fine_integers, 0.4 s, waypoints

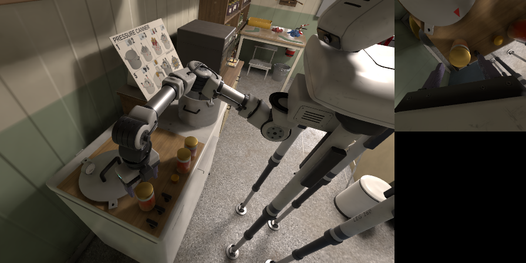R 599 383 1006, 0 0 -100, -34 -94 0, 78. Base. Camera 380 608 1528, 20 -69 -69, -93 -36 9
59935,38333,100552,-30939,5358,28,7752,0,0,0

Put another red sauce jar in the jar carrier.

60152,38433,95915,-30908,5343,21,7752,0,4,2
